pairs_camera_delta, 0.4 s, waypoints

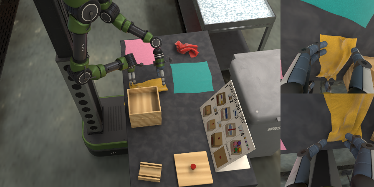R -56 -108 1940, 7 63 77, 11 77 -63, 46, tips 0 -9 145, 12 54 147, -12 54 147. L 136 -121 1931, 9 66 75, 21 72 -66, 66, tips 0 75 145, 12 -8 147, -12 -8 147. Base. Camera 1566, -7 -58 -81

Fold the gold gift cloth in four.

R: position x=-1 y=+10 z=+24 rotation rx=-0.2 ry=-0.1 rz=-0.3 grip=+1 thumb thumb_x=+0 thumb_y=+0 thumb_z=+0 index index_x=+0 index_y=-1 index_z=+0 middle middle_x=+0 middle_y=+0 middle_z=+0 | L: position x=+1 y=+10 z=+25 rotation rx=-0.4 ry=-0.4 rz=-0.5 thumb thumb_x=+0 thumb_y=+0 thumb_z=+0 index index_x=+0 index_y=+0 index_z=+0 middle middle_x=+0 middle_y=+0 middle_z=+0 | base forward=+0 left=+0 turn_left=+0.0
